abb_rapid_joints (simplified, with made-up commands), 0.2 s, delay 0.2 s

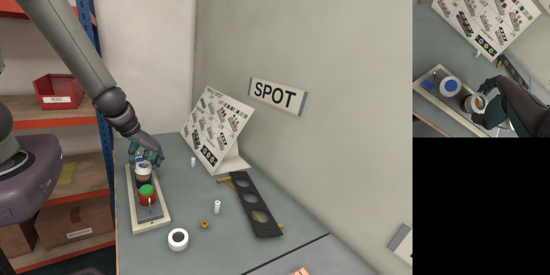R joints 15 18 29 139 79 -11 -76, 369 72 109, -19 -1 -98, 98 8 -19, 44, tips 15 17 124, 24 75 125, 6 77 125, -10 42 56, -22 41 51. Torso joints 701. Base. Camera 320 -479 472, 40 81 -43, 91 -40 7
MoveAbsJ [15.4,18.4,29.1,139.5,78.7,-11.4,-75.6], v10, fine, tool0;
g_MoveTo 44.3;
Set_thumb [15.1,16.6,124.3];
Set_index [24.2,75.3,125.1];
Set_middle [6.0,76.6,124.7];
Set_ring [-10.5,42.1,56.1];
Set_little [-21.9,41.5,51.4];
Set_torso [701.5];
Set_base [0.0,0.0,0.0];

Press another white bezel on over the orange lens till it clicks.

MoveAbsJ [14.9,18.6,29.2,139.1,79.5,-11.6,-76.0], v10, fine, tool0;
g_MoveTo 29.8;
Set_thumb [18.7,55.6,111.5];
Set_index [21.9,54.8,120.0];
Set_middle [5.6,56.9,118.5];
Set_ring [-10.7,42.4,55.7];
Set_little [-21.2,40.6,52.2];
Set_base [-0.1,-0.1,0.0];
